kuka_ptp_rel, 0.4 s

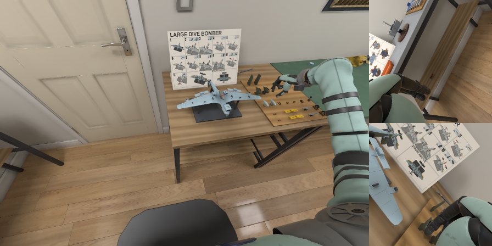R joints 27 60 15 85 86 -92 19, 534 -530 956, 7 -3 -100, 100 6 6, 12, tips 12 22 105, 13 57 105, 6 37 63. L joints -67 67 50 138 80 -109 129, 147 555 904, -21 -1 -98, -15 -99 4, 81, tips 13 10 103, 18 -89 104, 3 -90 105. Torso joints 224. Base. Camera 147 -15 1339, 59 -13 -80, -18 -98 3

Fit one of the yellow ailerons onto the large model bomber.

R: PTP_REL {A1 0.40, A2 2.50, A3 6.56, A4 -17.89, A5 4.13, A6 3.60, A7 -17.95}
R: GRIP(12.0)
L: PTP_REL {A1 -0.02, A2 0.00, A3 0.08, A4 0.01, A5 0.07, A6 -0.03, A7 0.00}
